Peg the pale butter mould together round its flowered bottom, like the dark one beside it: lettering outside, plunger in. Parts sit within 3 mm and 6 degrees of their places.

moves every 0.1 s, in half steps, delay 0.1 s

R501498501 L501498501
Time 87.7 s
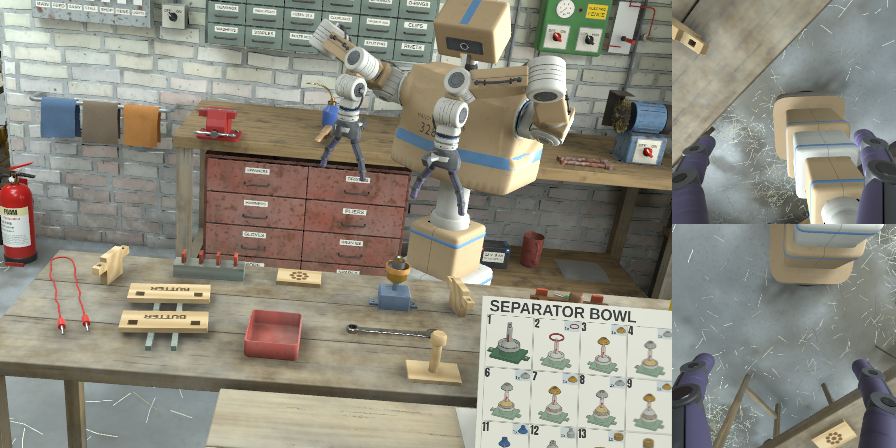C523 R522656737500600500575500434126t500426646i500574647e505573787 L583656685500600500425500566126t500575646i500426647e634570676

R501494501 L501494501
R501486501e494502495 L501486501e496498496
R503474503e491498495 L503472503e495490493
R502464504e493488493 L503462503e497478494
R502454504e495478493 L502454504e496472496
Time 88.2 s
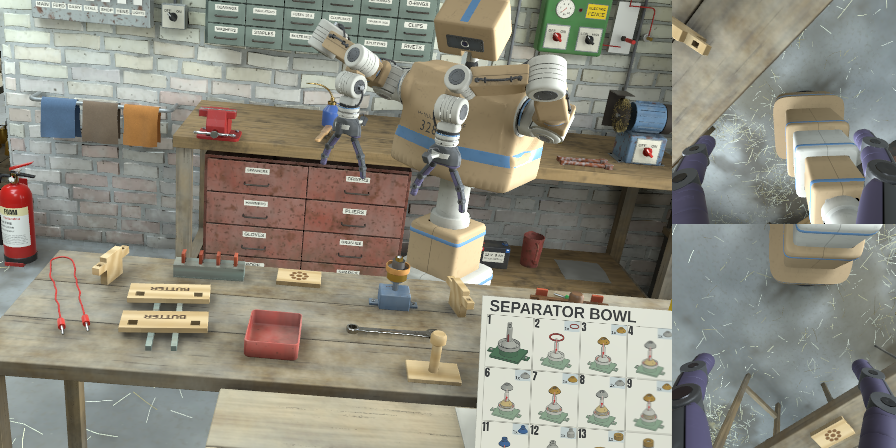C523 R522653737500600500575500434126t500426646i500574647e504573786 L583653685500600500425500566126t500575646i500426647e634568675

R501444501e500468494 L500446503e496464499
R501448501e501464496 L501448501e496464499
R503454503e501462496 L501454501e496466499
R503456503e503460497 L503458503e496466499
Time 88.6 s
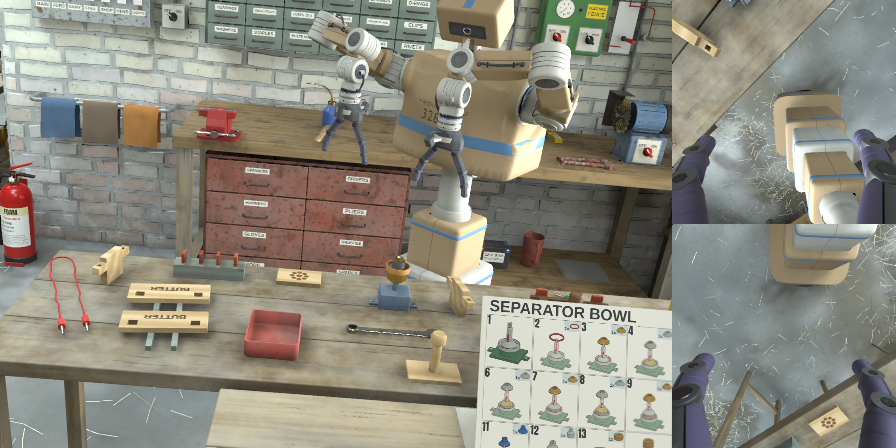C523 R522643737500600500575500434126t500426646i500574647e504566786 L582642685500600500425500566126t500575646i500426647e634561675

R501456501e503460497 L503456503e496466499
R501456501e503460497 L503456503e496468499
R501458501e501462499 L501458501e496468499
R503460503e501462499 L500460503e496468499
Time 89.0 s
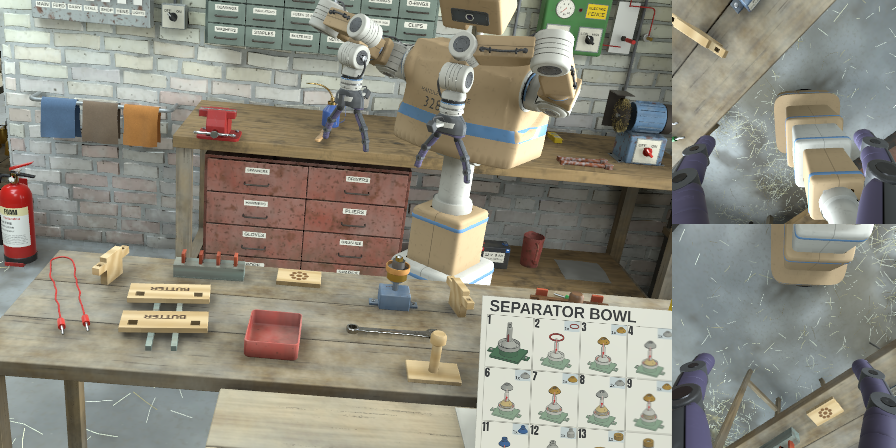C523 R522633737500600500575500434126t500426646i500574647e504557786 L583633685500600500425500566126t500575646i500426647e634553674

R502458504e501462499 L500458503e496468499
R500458503e501462499 L501458501e496468499
R501460501e501464496 L503460503e496470499
R503462503e501464496 L503462503e496470499
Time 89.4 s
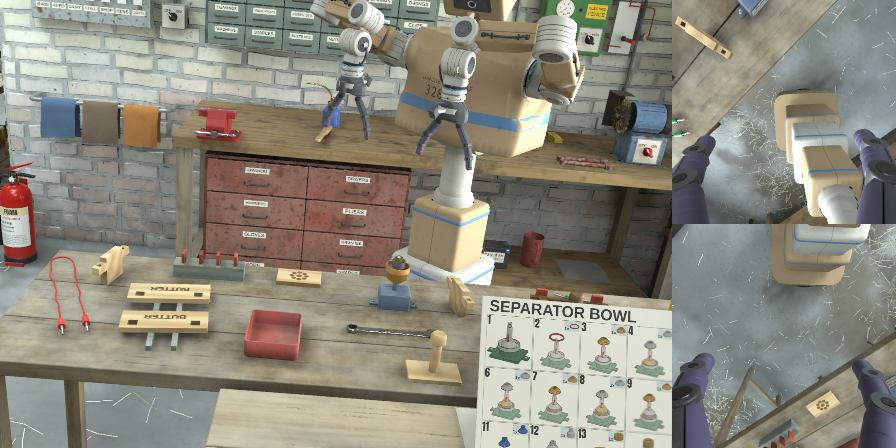C523 R522625737500600500575500434126t500426646i500574647e504548786 L582624685500600500425500566126t500575646i500426647e634545674

R503460503e501462496 L501460501e496468499
R503458503e501462496 L501458501e494468497
R501456501e501460496 L503456503e494468497
R501460501e500462497 L503460503e496470496
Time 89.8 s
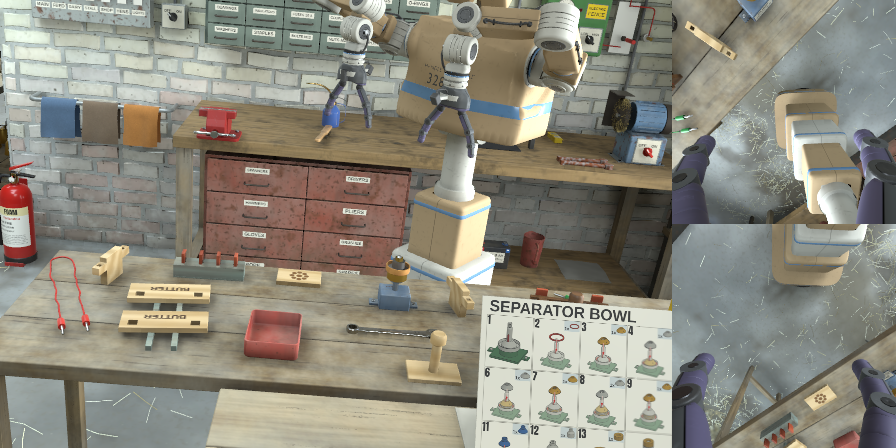C523 R522617737500600500575500434126t500426646i500574647e504540786 L582616685500600500425500566126t500575646i500426647e634538673

R503470503e498468496 L503470503e494472497
R502480504e498480496 L503480503e496482499
hold
hold
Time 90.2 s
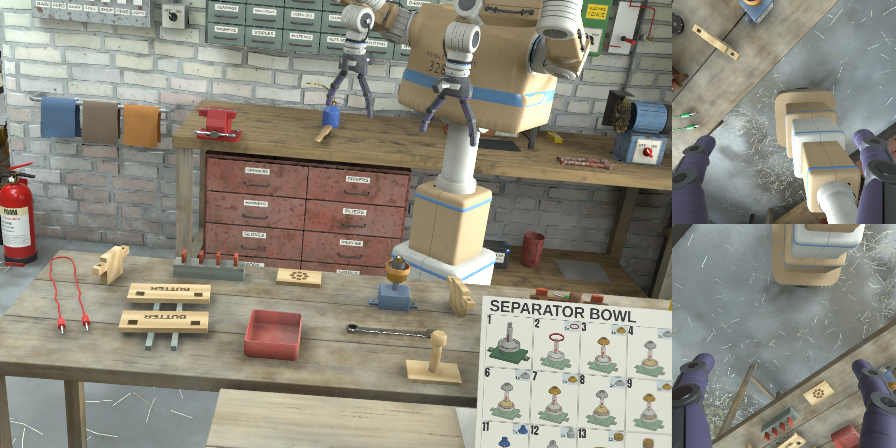C523 R522610737500600500575500434126t500426646i500574647e504533786 L583610685500600500425500566126t500575646i500426647e633532672

hold
L500496503
hold
B501499501
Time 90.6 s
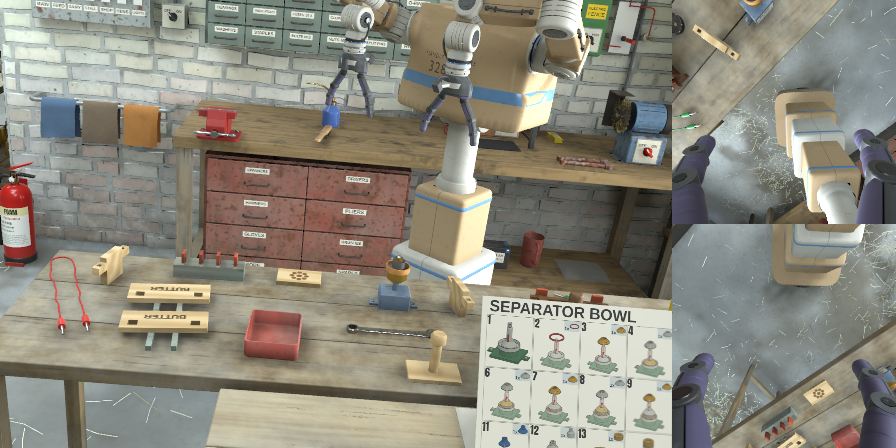C523 R522610737500600500575500434126t500426646i500574647e504533786 L582610685500600500425500566126t500575646i500426647e633532673

B503497504
R501498501 B506493508
B510488513
B514484519
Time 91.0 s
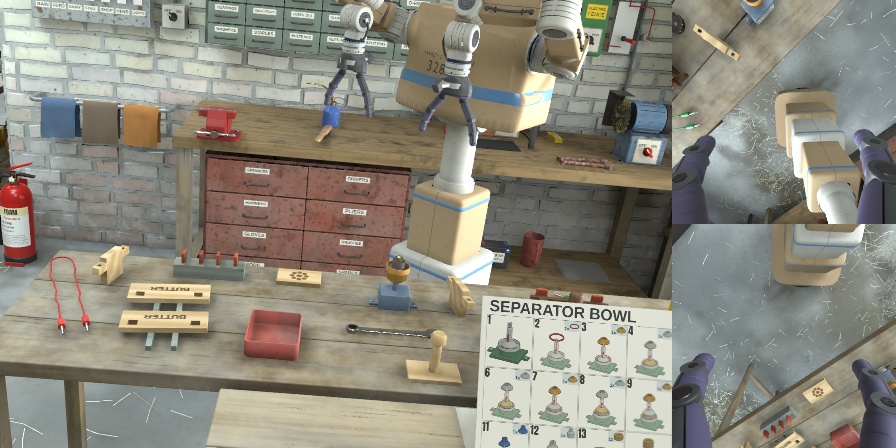C523 R520610735500600500576500435126t500426646i500574647e502533785 L582610684500600500424500565126t500575646i500426647e633532673

B518480524
B522476529
B525472533
B529468537
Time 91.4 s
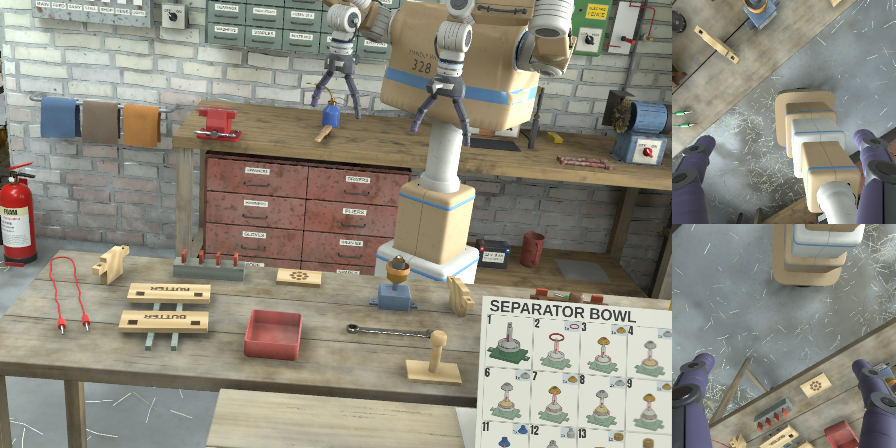C523 R511610728500600500581500441126t500426646i500574647e491533777 L577610682500600500419500559126t500575646i500426647e629533674

B532465541
B536462545
B538460548
L499498501 B539459550
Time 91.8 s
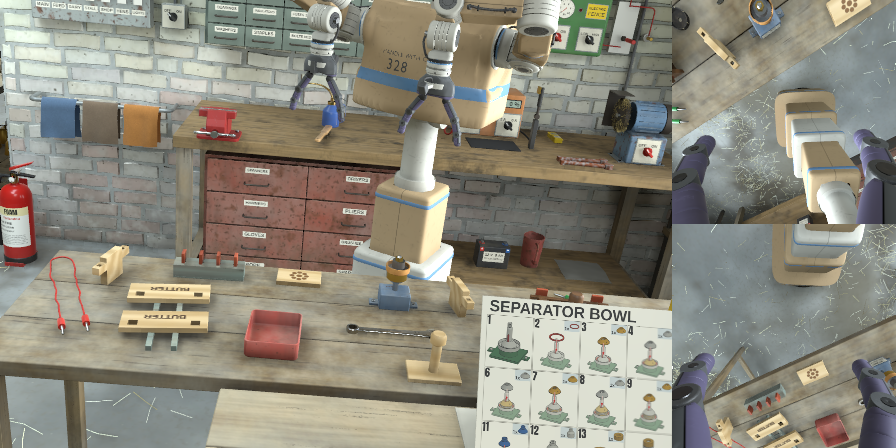C523 R496610712500600500588500453126t500426646i500574647e467533756 L567610676500600500412500547126t500575646i500426647e620533676

B542455554
B544454556
B544453556
B546451558
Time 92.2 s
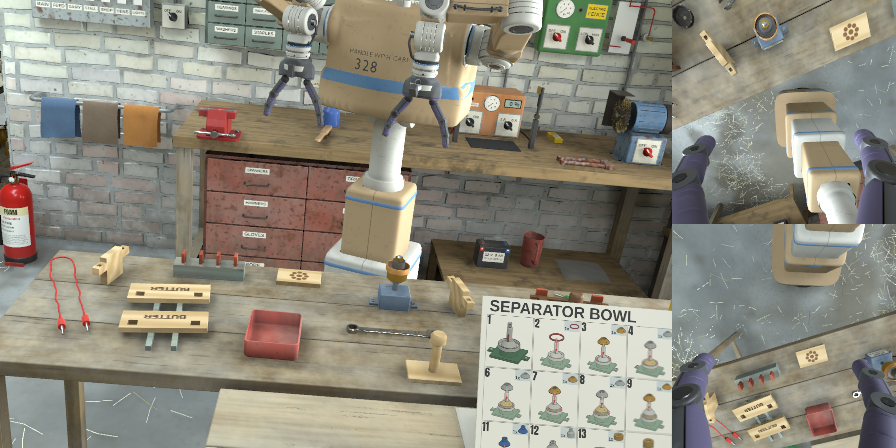C523 R484610695500600500594500466126t500426646i500574647e452533737 L560610669500600500406500533126t500575646i500426647e613532677

B546451559
B546452558
B547451559
B545453557
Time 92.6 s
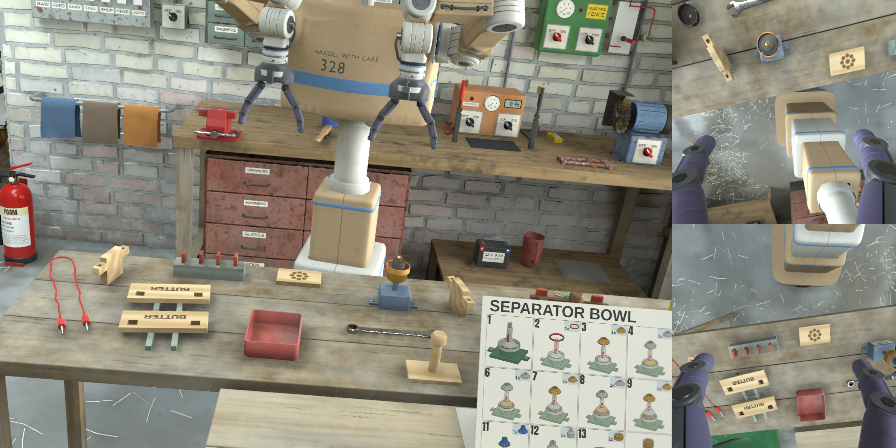C523 R472610671500600500599500484126t500426646i500574647e433533707 L551610659500600500401500516126t500575646i500426647e602532676

B544454556
B544454556
B543455554
B540458551
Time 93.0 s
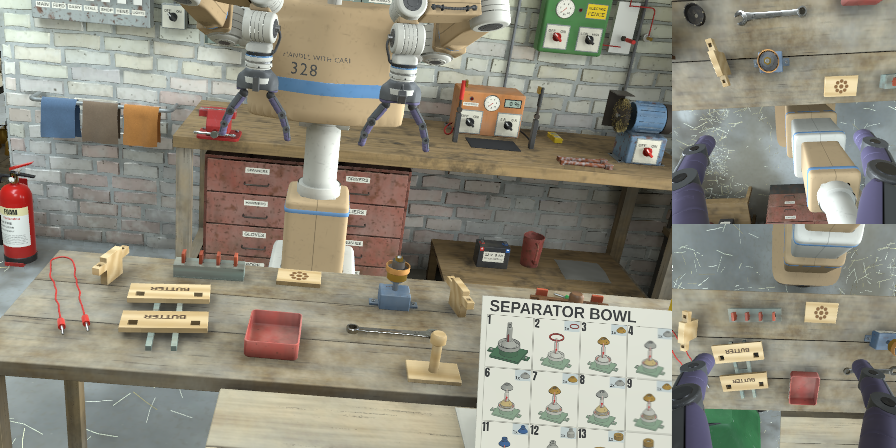C523 R465610647500600500600500500126t500426646i500574647e421533676 L545610649500600500400500499126t500575646i500426647e593532674

B538459549
B535462546
B532466540
B529469536
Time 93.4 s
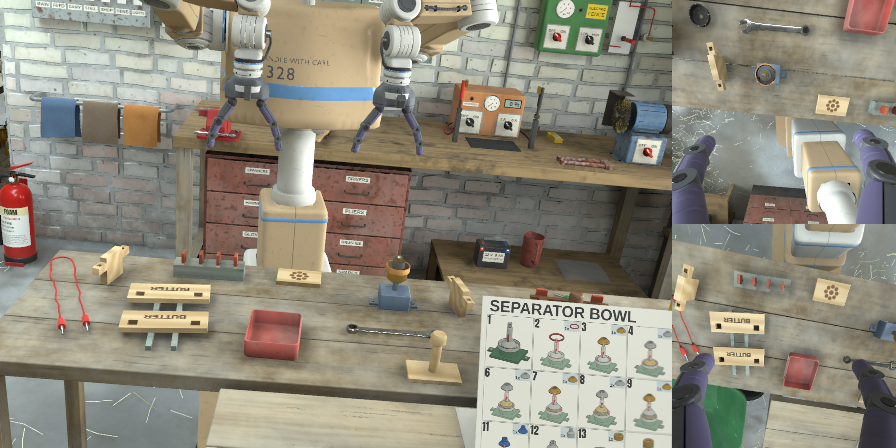C523 R462611626500600500599500515126t500426646i500574647e414533647 L541610639500600500401500485126t500575646i500426647e585532671

B526472534
B522476529
B518480524
B514483519
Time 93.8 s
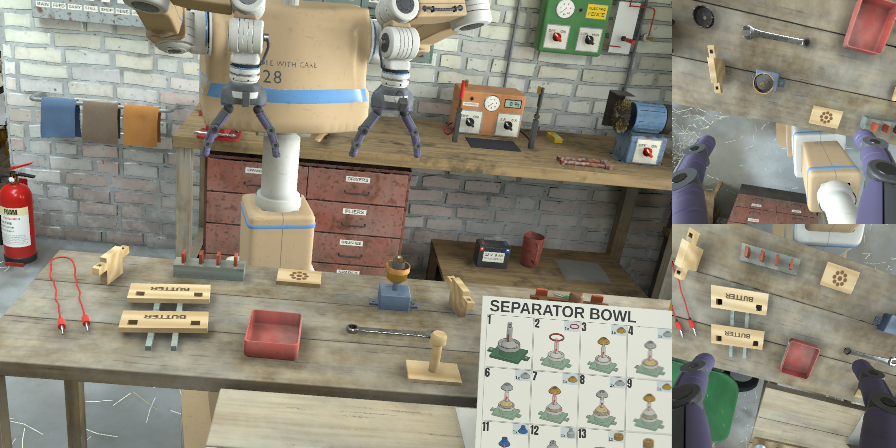C523 R463610612500600500597500524126t500426646i500574647e412533627 L540610632500600500403500476126t500575646i500426647e580532668

B510488514
B507492509
hold
hold
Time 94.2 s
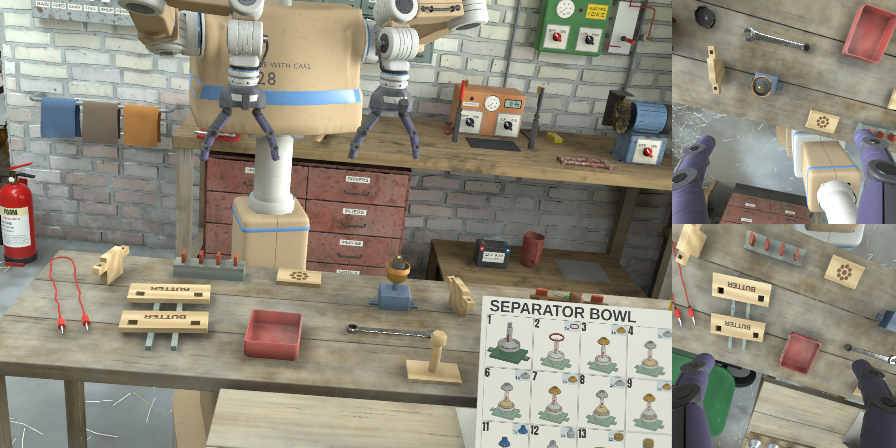C523 R463610606500600500596500528126t500426646i500574647e412533618 L539610630500600500404500472126t500575646i500426647e577532666

hold
hold
hold
hold
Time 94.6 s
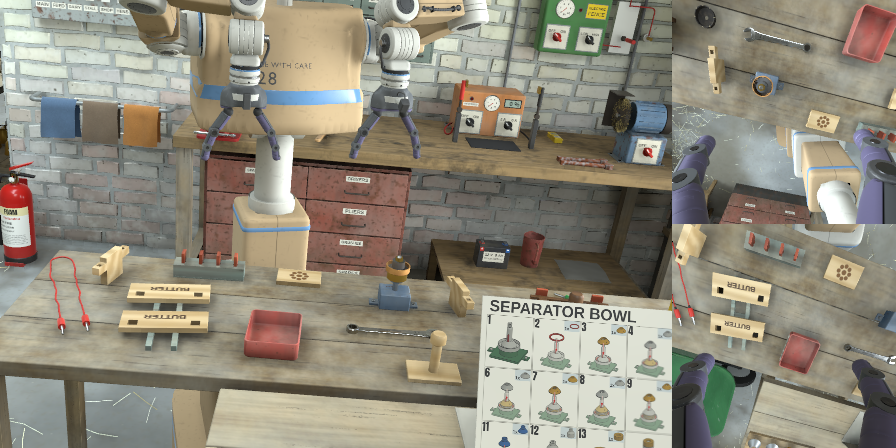C523 R463610607500600500596500528126t500426646i500574647e412533618 L540610630500600500404500472126t500575646i500426647e577532666

R487510499e490500499 L489512506500494500500t500489500i500511500e496502496
R472524498500500497500e472500498 L478532515500486500500t500488500i500512500e490502493
R449546493500500494500e446506499 L458560524500474500500t500489500i500511500e478506485
R427566490503500491500e429514497 L440582532500462500500t500492499i500509499e465518473
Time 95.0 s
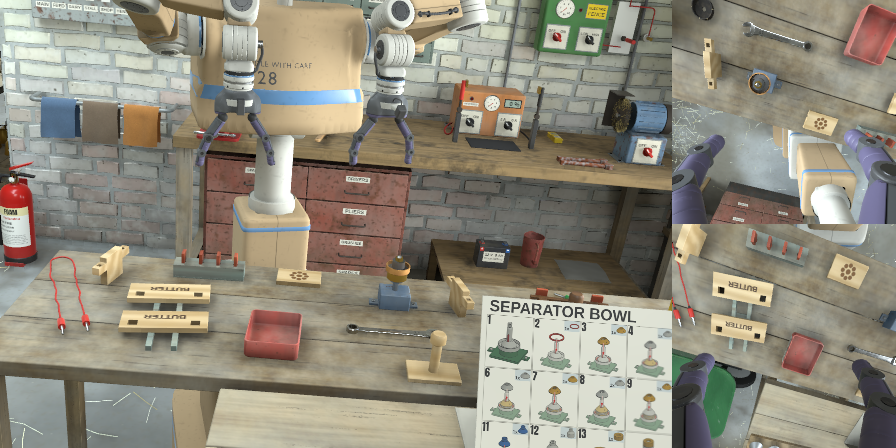C523 R460614606501600500596499528126t500426646i500574647e409533618 L537615631500600500406500465111t500564646i500437647e576532666

R417576486504500490500e419532496 L429592535500452500500t500494500i500504500e460542460
R420574486503500491500e421552495 L429590535499450501500i500504500
R430566490501500493500 L431594537499446501500t500496502i500514501
R447550495501500496500 L432594538499446501500t500501500i500501500
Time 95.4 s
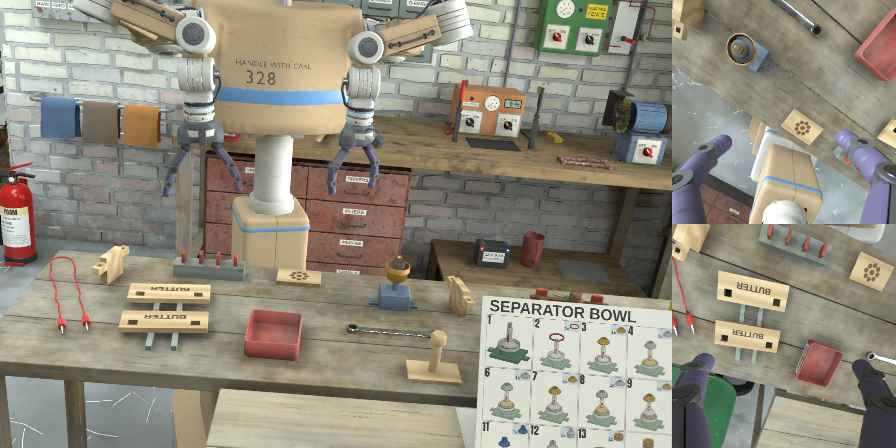C523 R443631602507600503596492527126t500426646i500574647e392539617 L522635638500600501424500435098t500557646i500443647e568540658

R469530498500500497500 L436592536499446501500t500492500i500516500
R484516499 L439596536499444501500t500501499i500494499
R494504500 L443598535500446500500
R500498503500500500500 L446602532500448500500
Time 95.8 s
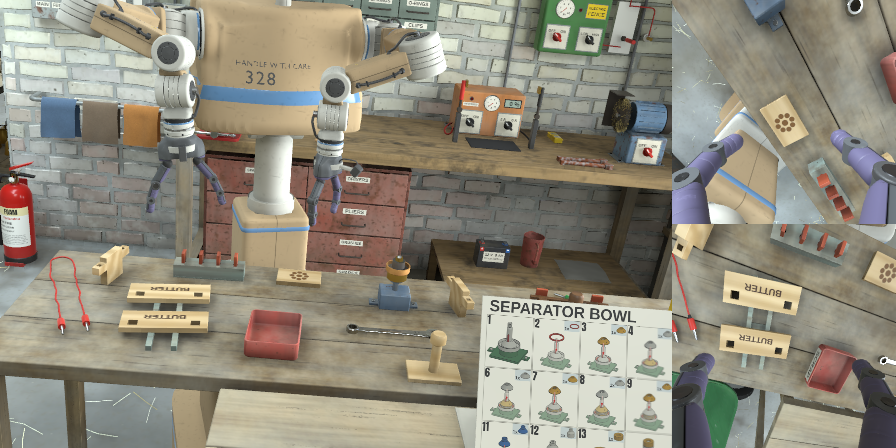C523 R436638601510600503596490528126t500426646i500574647e384546618 L508657646500600501456501410087t500554647i500451647e556559651

L454608526497450500500
L464608521497454500500
L478596515499464501500
L490580510499474501500
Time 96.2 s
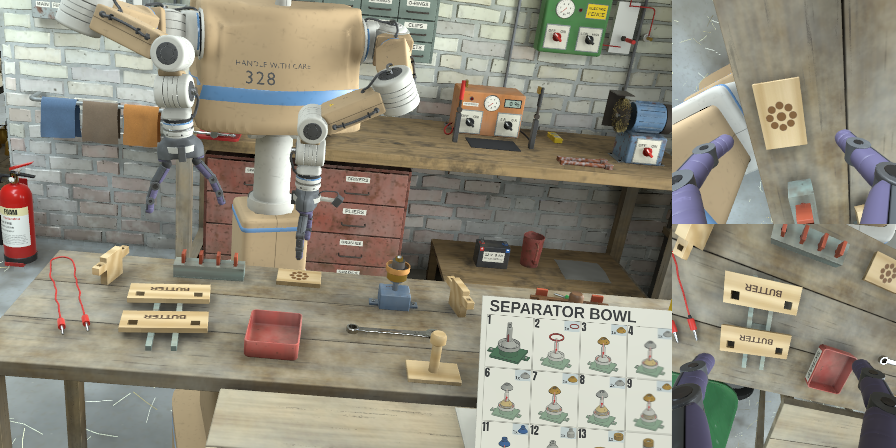C523 R436637601510599503596490528126t500426646i500574647e384546618 L498680650501600501490501400096t500557646i500444646e543579652

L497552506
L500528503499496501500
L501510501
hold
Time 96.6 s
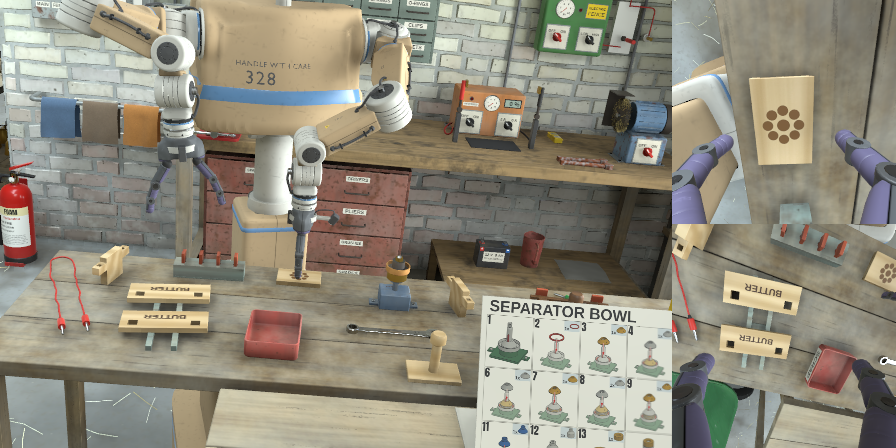C523 R436637601510599503596490528126t500426646i500574647e384546618 L497691651500600501499501400096t500557646i500444646e540589654

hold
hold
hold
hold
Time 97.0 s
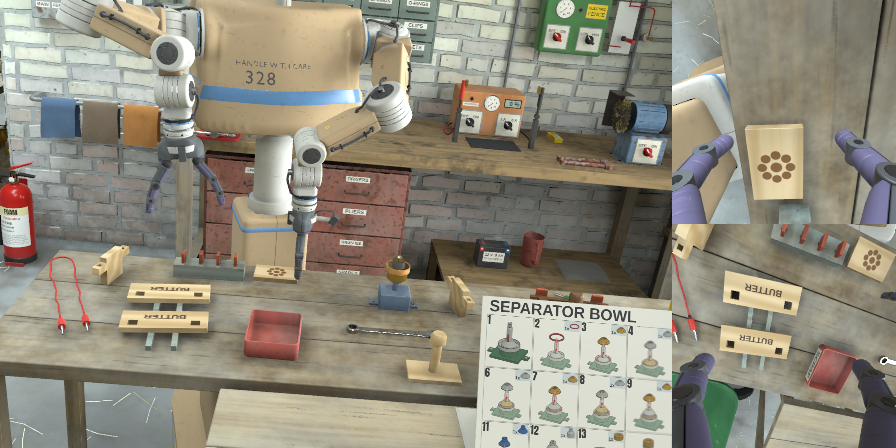C523 R436637601510599503596490528126t500426646i500574647e384546618 L497691651500600500499500400096t500557646i500444646e541589655

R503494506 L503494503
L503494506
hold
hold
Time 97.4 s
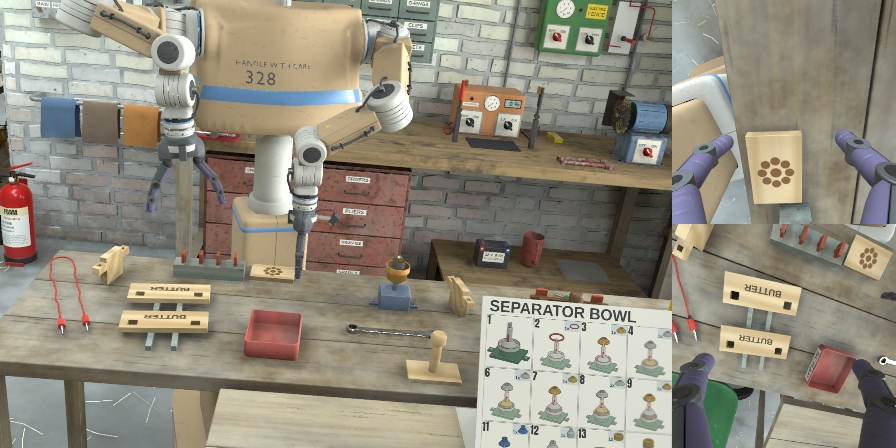C523 R436637602510599503596490527126t500426646i500574647e384546618 L497690651500600500499500400096t500557646i500444646e541589654

L501498501
hold
L489498506500500506500
L472498510499500513500
L454500515499500521500
